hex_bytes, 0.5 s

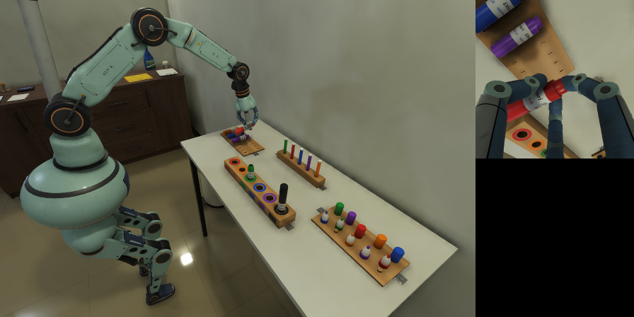R 45 487 958, 20 98 5, 84 -15 -52, 20, tips 0 -19 147, 13 8 145, -17 11 147. Base. Camera 609, -1 58 82, 100 2 0

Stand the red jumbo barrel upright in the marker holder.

5C7884703568BA6859F698008008008008008007F77F17FA800800800
